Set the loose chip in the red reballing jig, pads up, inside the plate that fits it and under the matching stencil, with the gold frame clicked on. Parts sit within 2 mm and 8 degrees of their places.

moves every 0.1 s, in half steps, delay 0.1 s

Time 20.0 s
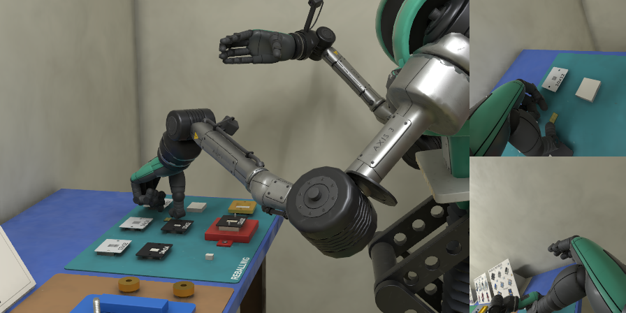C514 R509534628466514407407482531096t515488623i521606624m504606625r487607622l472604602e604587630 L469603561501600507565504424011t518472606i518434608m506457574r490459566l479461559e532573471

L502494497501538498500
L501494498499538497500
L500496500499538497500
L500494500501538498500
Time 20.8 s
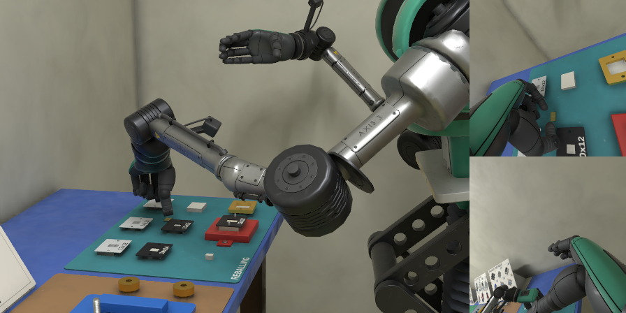C514 R509534628466514407407482531096t515488623i521606624m504606625r487607622l472604602e604587630 L470601560508600503512502401011t518472606i518434608m506457574r490459566l479461559e523566475

L503494499501538498500
L501494498501536498500
L501496498499530497500
L500496500498522499500
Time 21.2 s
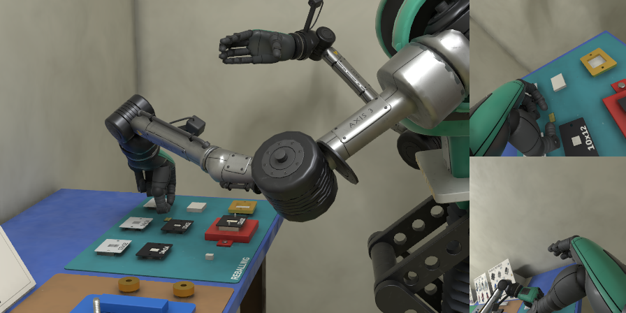C514 R509534628466514407407482531096t515488623i521606624m504606625r487607622l472604602e604587630 L470601560510600501488502401011t518472606i518434608m506457574r490459566l479461559e520563479

L500498500500512500500
hold
hold
hold
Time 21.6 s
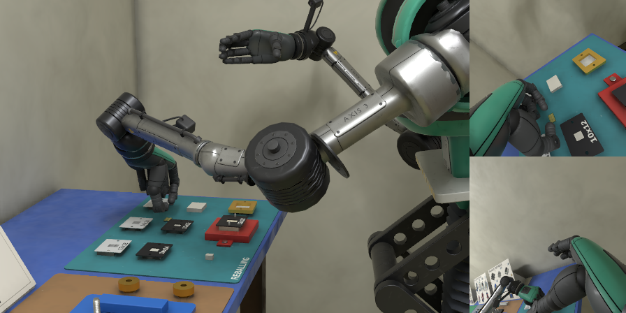C514 R509534628466514407407482531096t515488623i521606624m504606625r487607622l472604602e604587630 L470600559510599500477502403011t518472606i518434608m506457574r490459566l479461559e519561482

L499516509
L497530517
L496534514
L497528505
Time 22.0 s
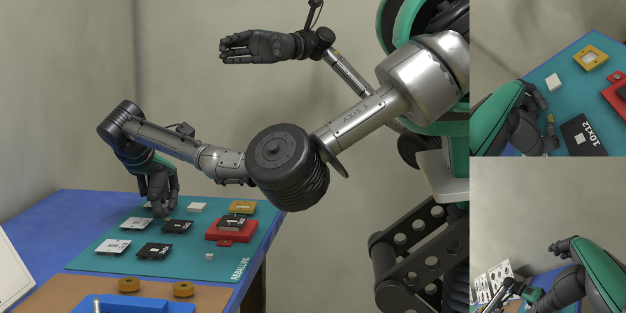C514 R509534628466514407407482531096t515488623i521606624m504606625r487607622l472604602e604587630 L470605562511599500477502403011t518472606i518434608m506457574r490459566l479461559e519562485

L499516502
L500504500
hold
hold
hold
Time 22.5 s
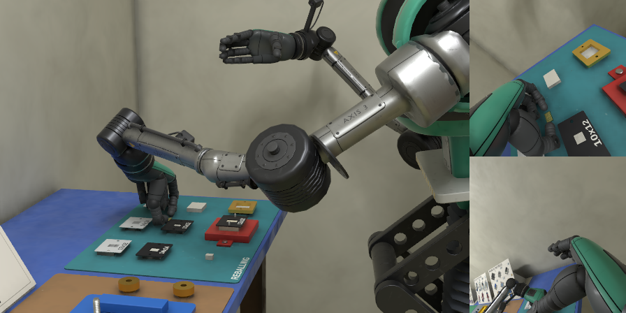C514 R509534628466514407407482531096t515488623i521606624m504606625r487607622l472604602e604587630 L469607562510599499477502403011t518472606i518434608m506457574r490459566l479461559e519562486

L499504502t499497501i500503500
Lt499495501i500505500
Li500505500
Lt500497500i501504499
hold
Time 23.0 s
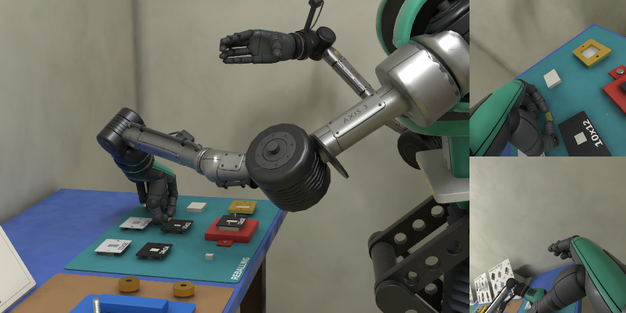C514 R509534628466514407407482531096t515488623i521606624m504606625r487607622l472604602e604587630 L469607562510599499477502403005t517468606i518439608m506457574r490459566l479461559e519562486

Lt500502500i500502499
Lt500500499i500504498m500500498r500500498l500500499
Lt500499499m500500497r500500497l500500497
L500502500t501497500i501504499m500500497
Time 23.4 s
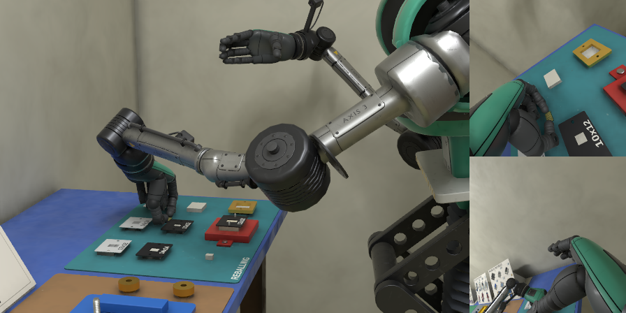C514 R509534628466514407407482531096t515488623i521606624m504606625r487607622l472604602e604587630 L469607562510599500477502403006t517469605i518440608m506457573r490459565l479461559e519562486

L500500500m500500497r500500497
L500498500t500498499m500500497r500500497l501499498
L501494498m500500497l501499498
L501486498m500500497r500500497l500499498
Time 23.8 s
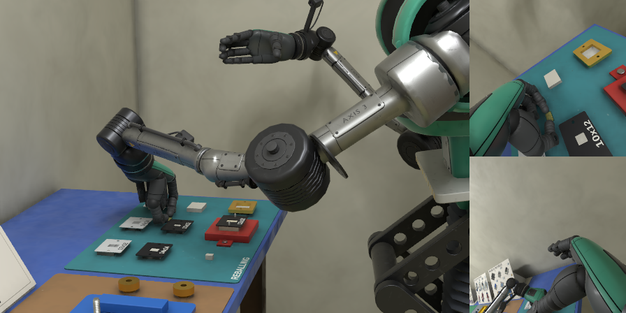C514 R509534628466514407407482531096t515488623i521606624m504606625r487607622l472604602e604587630 L469607562510599499477502403005t518468606i518440608m506457569r491460561l479460555e519562486

L500478500
L500474500m500500497r499499498l500500498
L500474500
L500478500
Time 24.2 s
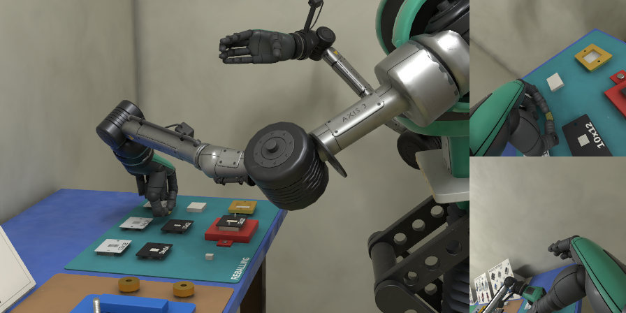C514 R509534628466514407407482531096t515488623i521606624m504606625r487607622l472604602e604587631 L469602562510599500477502403005t518468606i518439608m506456566r490459559l479460553e518561485

L500486500m500499499r500499499l500499499
hold
hold
hold
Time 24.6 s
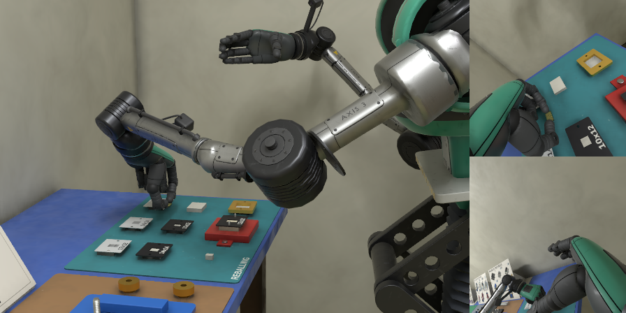C514 R509534628466514407407482531096t515488623i521606624m504606625r487607622l472604602e604587630 L469600562510599500478502403006t518468606i518439608m506456564r490458558l478459552e518561485

L507496497498492499500
L513494491498482499500
L518490486500472500500e518514452
L523488482500466500500
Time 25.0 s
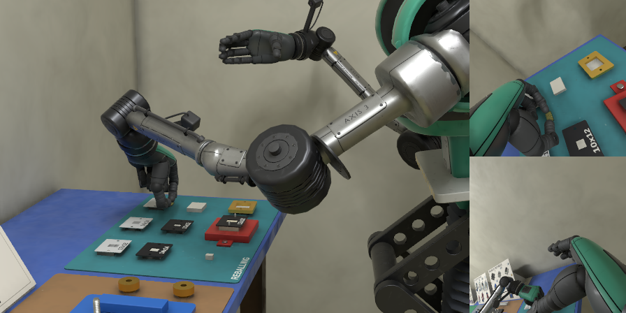C514 R509534628466514407407482531096t515488623i521606624m504606625r487607622l472604602e604586630 L472599561511599500489501401006t518468606i518439608m506456564r490458558l478459552e520563479

L526488481500464500500
L525492483500462500500
L525494483500462500500
L525498483500464500500
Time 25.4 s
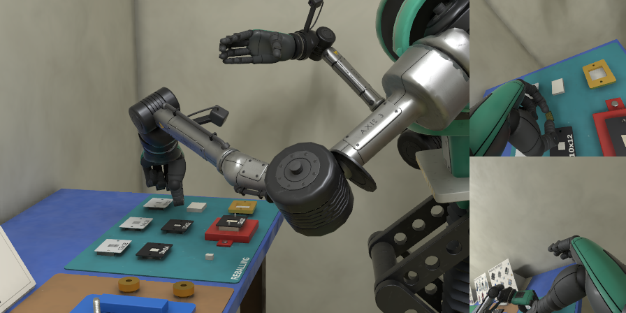C514 R509534628466514407407482531096t515488623i521606624m504606625r487607622l472604602e604586630 L477597557510599503517502402006t518468606i518439608m506456564r490458558l478459552e527566468

L525500483498464499500
L525500483498462499500
L525500483500462500500
L526500481500462500500
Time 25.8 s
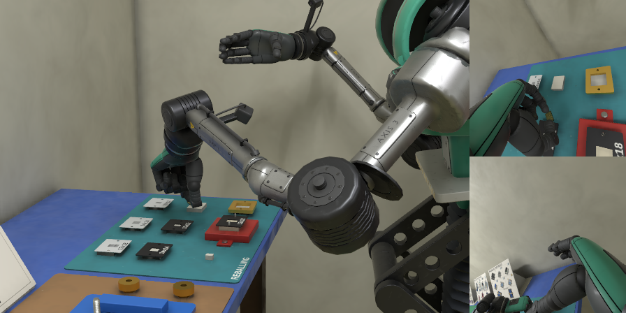C514 R509534628466514407407482531096t515488623i521606624m504606625r487607622l472604602e604586630 L482597554509599505541501409006t518468606i518439608m506456564r490458558l478459552e532568462

L526500481500462500500
L525500483498464499500
L525500483498464499500
L525500483498462499500
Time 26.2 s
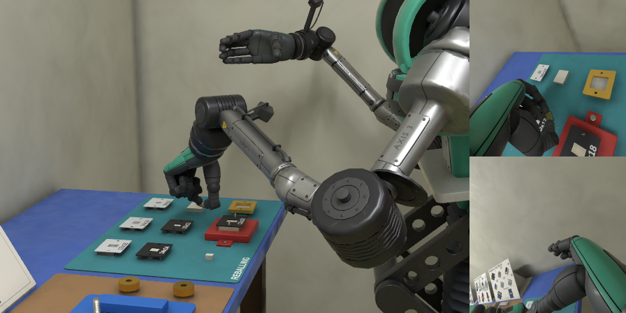C514 R509534628466514407407482531096t515488623i521606624m504606625r487607622l472604602e604586630 L488597549506599508567502426006t518468606i518439608m506456564r490458558l478459552e540571455

L525502483500462500500
L527500484500464500500
L527502484498464499500
L525504483498462499500
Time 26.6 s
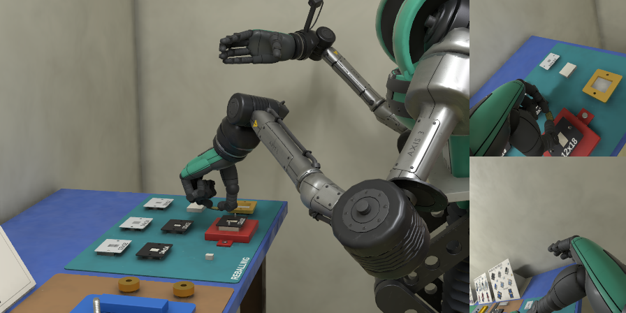C514 R509534628466514407407482531096t515488623i521606624m504606625r487607622l472604602e604586630 L493597546504599510585502447006t518468606i518439608m506456564r490458558l478459552e546574453

L525506483498462499500
L524504484498466499500
L522504488498472499500
L515504491499478502500
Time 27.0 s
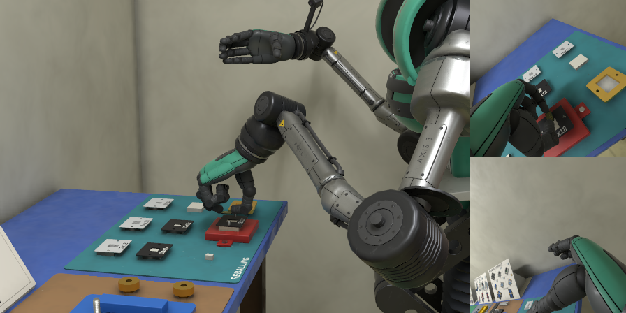C514 R509534628466514407407482531096t515488623i521606624m504606625r487607622l472604602e604586630 L497598543502599511595501468006t518468606i518439608m506456564r490458558l478459552e550576453

L508502495499488502500
hold
hold
hold
L502502501i500505497
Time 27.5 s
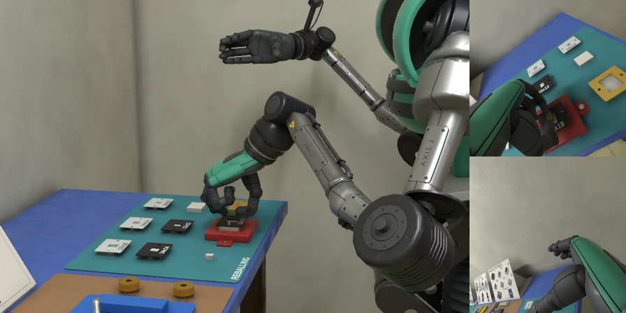C514 R509534628466514407407482531096t515488623i521606624m504606625r487607622l472604602e604586630 L499598542501599511597502475006t518468606i518439608m506456564r490458558l478459552e552578454

L501506503500502500500
L499510502
L500512500
hold
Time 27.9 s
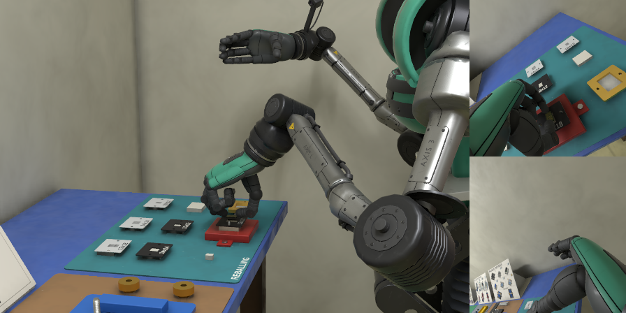C514 R509534628466514407407482531096t515488623i521606624m504606625r487607622l472604602e604586630 L499600542501599511597502474006t518468606i518439608m506456564r490458558l478459552e552578454

L500502500
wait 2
L500500500
L500502500
hold
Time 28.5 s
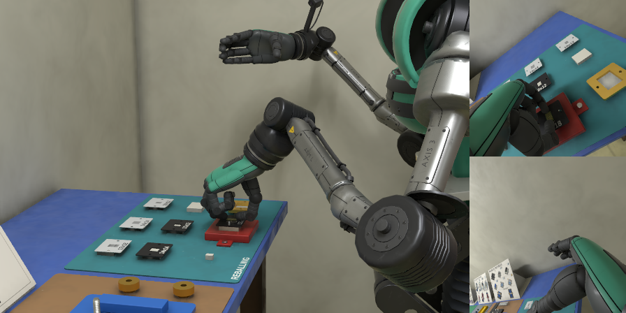C514 R509534628466514407407482531096t515488623i521606624m504606625r487607622l472604602e604586630 L499601542501599511597502474006t518468606i518440608m506456564r490458558l478459552e552578454

hold
L500500500500504500500t499497498i501506497
Li501505497
Lt500499499i500502499
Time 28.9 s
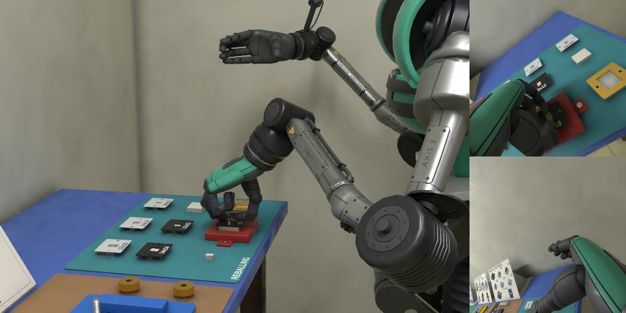C514 R509534628466514407407482531096t515488623i521606624m504606625r487607622l472604602e604586630 L499601542501599511596502473006t518468606i518440608m506456564r490458558l478459552e552578453

Lt500501500i500499500
Lt500502500
Lt500503500i500497500
Lt500503500
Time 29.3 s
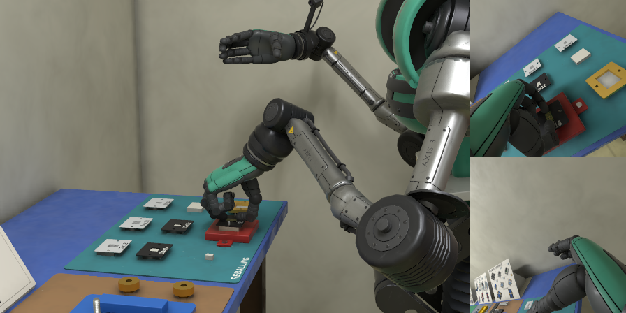C514 R509534628466514407407482531096t515488623i521606624m504606625r487607622l472604602e604586630 L499601542501599511596502473007t518469606i518439608m506456564r490458558l478459552e552578453

Lt500503500i499497500
hold
L501498498i499498500
L504498498500502500500i500499500
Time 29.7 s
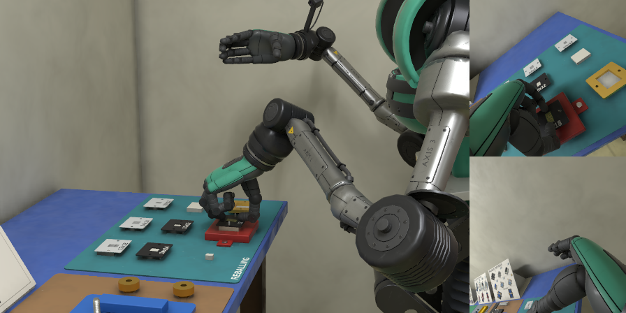C514 R509534628466514407407482531096t515488623i521606624m504606625r487607622l472604602e604586630 L499601542501599511596502473012t518473606i518436608m506456564r490458558l478459552e552577453

L506500499t500499500i500499500m500501503r500500502l500501502
L508500498m500500506
L508500498m500501507r500501506l501503503
L503500499t499499500m500500506l501502503
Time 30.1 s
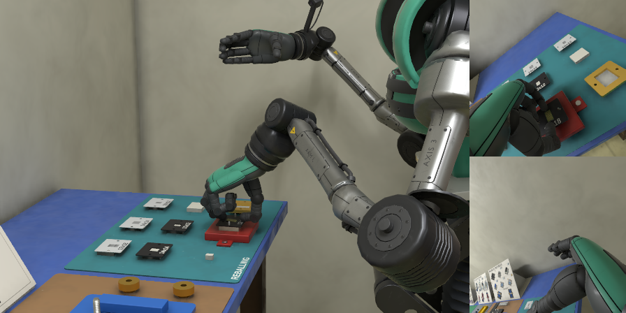C514 R509534628466514407407482531096t515488623i521606624m504606625r487607622l472604602e604586630 L500601542501599511596502472011t518472606i518435608m506456568r490458559l478460554e553577452

L496498502m500500504r500501505l501502503
L496490502498498496500m500500503r500500502l500500502
L501482503494496494500r500500502l500500502
L506482506490494494500
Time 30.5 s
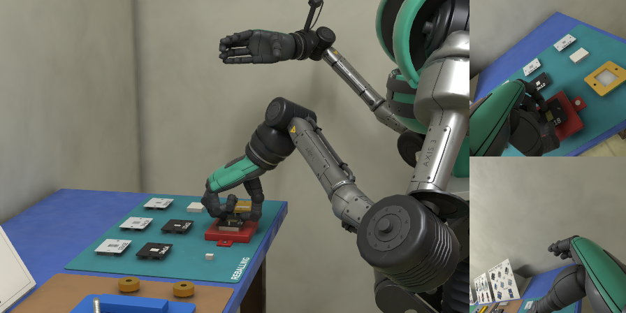C514 R509534628466514407407482531096t515488623i521606624m504606625r487607622l472604602e604586630 L500599542503600509596500473011t517471606i518435608m506457574r490459565l479462557e551578455

L508486505488494493500
L505492503l500499501
hold
hold
